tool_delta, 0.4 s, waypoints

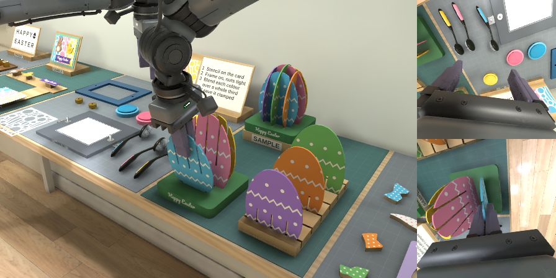R -40 361 659, 14 97 18, -58 23 -78, 6. L -142 287 939, 0 100 0, -39 0 92, 94. Base. Camera 491, 1 46 89, 100 -1 0

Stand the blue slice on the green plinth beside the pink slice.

R499470509469500500494 L500500500 B500500500
